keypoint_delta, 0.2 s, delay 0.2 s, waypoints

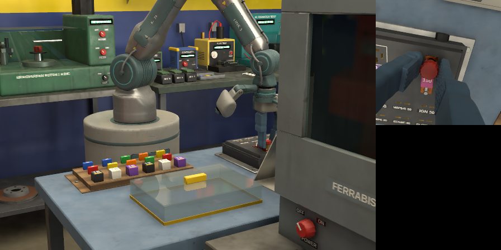R 230 427 1513, 0 100 0, -92 0 -39, 24. Base. Camera 499, 0 24 97, 100 0 0

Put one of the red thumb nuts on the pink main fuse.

R501502512474500472522500528 B500500500
